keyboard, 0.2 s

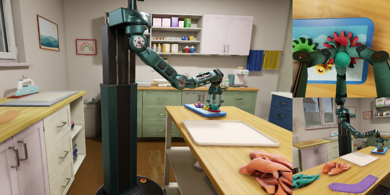R 497 286 1229, 8 100 6, -27 8 -96, 23, tips 0 -18 151, 18 10 151, -17 10 151. Base. Camera 351, 0 19 98, 100 -2 0

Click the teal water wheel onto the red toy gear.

> d1 r4 x15
